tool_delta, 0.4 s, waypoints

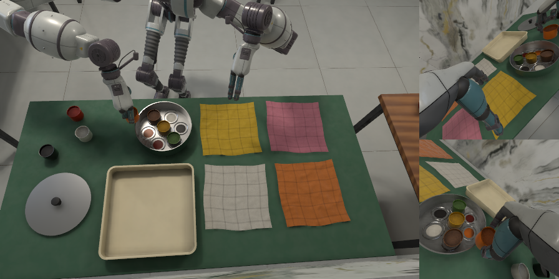R -270 918 541, 0 100 1, 26 1 -97, 32, tips 22 22 153, 22 92 154, 9 55 79. L 149 839 653, 0 100 0, 22 0 98, 119, tips 21 13 152, 30 -130 154, 6 -130 154. Base. Camera 1850, 5 90 42, 100 -5 0

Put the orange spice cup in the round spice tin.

R543537514499500497485t501512499i501488498m500500500 L500500500500500500500 B500500500
